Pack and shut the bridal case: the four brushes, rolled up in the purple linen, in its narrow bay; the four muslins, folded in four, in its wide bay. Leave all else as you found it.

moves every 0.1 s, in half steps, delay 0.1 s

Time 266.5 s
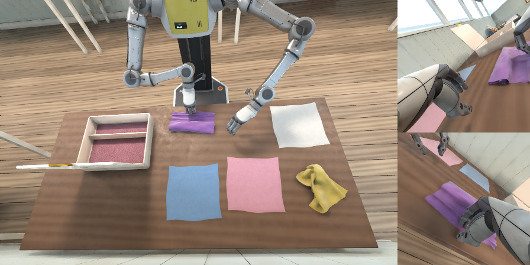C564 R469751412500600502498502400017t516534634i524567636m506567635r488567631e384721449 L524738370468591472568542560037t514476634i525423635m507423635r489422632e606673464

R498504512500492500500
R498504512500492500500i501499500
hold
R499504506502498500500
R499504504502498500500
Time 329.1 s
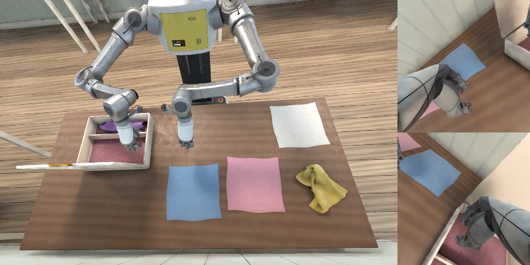C564 R405721350500597526502526404032t515527634i525575635m507575635r488576631e342690420 L465721351500597526498474597032t515473634i525425635m506425635r489425631e551661389

R523500493498500500500 L516504488r500499500
R536500489496500499500i500502500m500501500r500501500 L523504481496500501500t500501500r500499500
R547498484494500501500t500498500i500502500m500502500r500502500 L530504472494500501500t500502500i500498500m500498500r500498500
R555498483494500501500 L537504467494500499500i500499500m500499500r500499500
R559498482494500499500t500497500i500503500m500503500r500503500 L539504465494500499500t500503500i500497500m500497500r500498500
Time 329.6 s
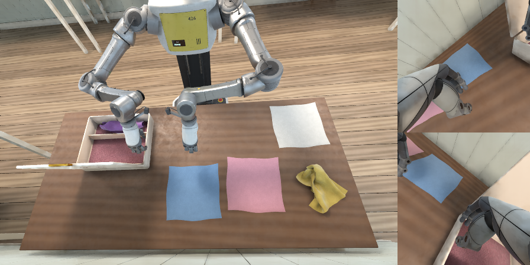C564 R415721346499597523502523403037t514524634i525577635m507577635r488578631e349692414 L472722344500598522498478598036t514475634i525423636m507423635r489423631e555662390

R562498478494500499500t500499500i500501500m500501500r500501500 L539506465492500501500t500501500i500499500m500499500r500499500
R560500476494500501500t500497500i500503500m500503500r500503500 L539506463492500501500t500503500i500497500m500497500r500497500
R558502474492500501500t500499500i500501500m500501500r500501500 L539506463492500501500t500501500i500499500m500499500r500499500
R551506467492500499500t499497500i500503500m500503500r500503500 L536508463494500501500t500503500i500497500m500497500r500497500
R542510457492500499500t500499500i500501500m500501500r500501500 L532510458494500499500t500501500i500499500m500499500r500499500e508500503
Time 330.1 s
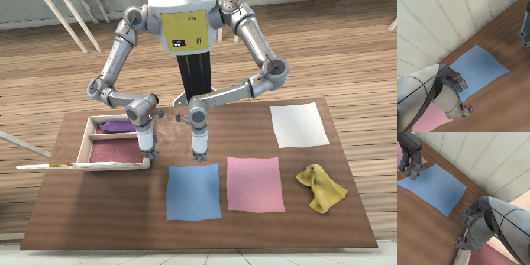C564 R431721338499598518502518402042t514522634i525580635m507580636r488581631e362694405 L482723333500599516498484599041t514478634i525420636m507420635r489420631e561663392

R533514450492500499500t500497500i500503500m500503500r500502500 L528512455492500499500t500503500i500497500m500498500r500497500e506500503
R528518447492500499500t500499500i500501500m500501500 L526514457492500501500t500501500i500499500r500499500
R524518447492500499500t500498500i500502500m500502500r500502500 L522514457494500501500t500503500i500498500m500498500r500498500
R522518446492500499500 L519516454494498499500t500501500m500499500
R520520446492500501500t500498500i500502500m500502500r500502500 L517518452494498499500t500502500i500498500m500498500r500498500
